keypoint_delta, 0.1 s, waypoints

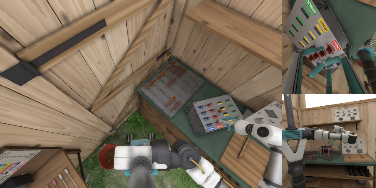R 541 830 168, -9 92 37, -77 17 -61, 52, tips 0 -27 199, -38 -22 122, -23 14 199. Base. Camera 1033, -1 91 42, 100 1 0

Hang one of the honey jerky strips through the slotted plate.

R486475528515496504502500508t500500500i500500500m501500501 B500500501
